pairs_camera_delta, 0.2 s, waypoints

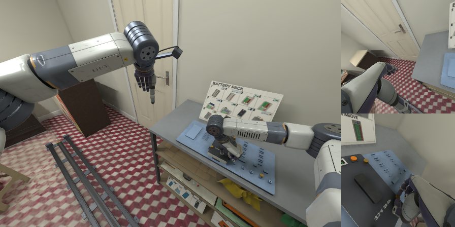R 297 221 585, 0 81 58, 94 20 -28, 3, tips 17 33 107, 19 57 108, 7 45 63, -10 43 56, -22 42 51. L -83 -82 490, 0 81 58, 23 57 -79, 96, tips 15 12 123, 21 -106 124, 4 -106 125, -13 -107 122, -28 -104 102. Base. Camera 560, 0 -81 -58

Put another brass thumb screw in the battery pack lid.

R: position x=+1 y=-4 z=+2 grip=-3 thumb thumb_x=+2 thumb_y=+4 thumb_z=-2 index index_x=+1 index_y=-5 index_z=-3 middle middle_x=+0 middle_y=+0 middle_z=+0 ring ring_x=+0 ring_y=+0 ring_z=+0 little little_x=+0 little_y=+0 little_z=+0 | L: position x=+0 y=+0 z=+1 | base forward=+0 left=+0 turn_left=+0.0
